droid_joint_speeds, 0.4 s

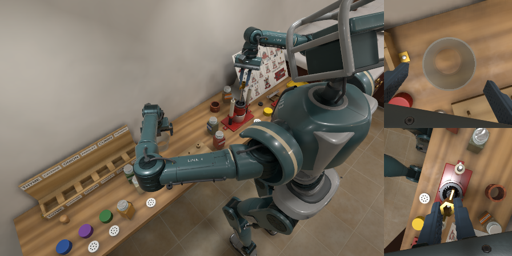R joints 86 42 -71 107 -76 98 -53, 407 -126 258, -13 22 -97, 86 51 0, 18. L joints 86 60 -98 94 -95 65 7, 523 309 114, 22 -12 -97, -48 -88 -1, 110. Torso joints 413. Base. Camera -94 574 905, 52 -39 -76, -64 -77 -4

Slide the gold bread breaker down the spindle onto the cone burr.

[-0.04, 0.01, -0.02, 0.01, -0.04, -0.03, -0.02, 0.89, 0.00, 0.00, 0.00, 0.00, 0.00, 0.00, 0.00, 0.00, 0.000, 0.000, 0.000, 0.000]
